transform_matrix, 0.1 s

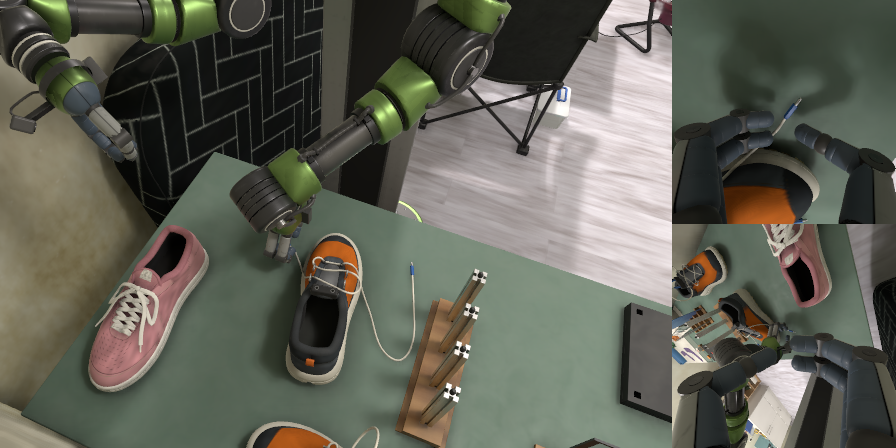R 424 -291 272, 11 49 -86, -49 -73 -48, 13, tips 0 -16 129, 12 14 131, -12 14 131. L 361 -82 16, 0 0 -100, -98 19 0, 20, tips 0 19 130, 12 -18 131, -12 -18 131. Base. Camera 810 71 790, -55 -8 -83, -22 98 4
right matrix: 0.863 -0.494 0.111 0.424 -0.479 -0.728 0.490 -0.291 -0.161 -0.475 -0.865 0.272; gripper: 0.013; thumb: 0.000 -0.016 0.129; index: 0.012 0.014 0.131; middle: -0.012 0.014 0.131
left matrix: -0.189 -0.982 0.005 0.361 -0.982 0.189 0.000 -0.082 -0.001 -0.005 -1.000 0.016; gripper: 0.020; thumb: 0.000 0.019 0.130; index: 0.012 -0.018 0.131; middle: -0.012 -0.018 0.131
base: 0.000 0.000 0.000

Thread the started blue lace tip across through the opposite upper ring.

right matrix: 0.863 -0.494 0.111 0.425 -0.480 -0.729 0.489 -0.291 -0.161 -0.475 -0.865 0.272; middle: -0.012 0.015 0.131
left matrix: -0.190 -0.982 0.005 0.361 -0.982 0.190 0.000 -0.082 -0.001 -0.005 -1.000 0.014; gripper: 0.021; thumb: 0.000 0.020 0.130
